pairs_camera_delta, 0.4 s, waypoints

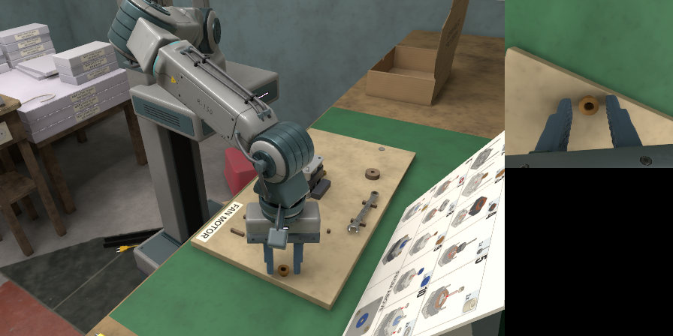R 52 164 663, 6 83 55, -100 2 7, 33. Camera 545, -5 -83 -55

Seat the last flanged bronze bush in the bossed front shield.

position x=+0 y=+0 z=+0 rotation rx=-0.3 ry=-0.1 rz=+0.2 grip=-20
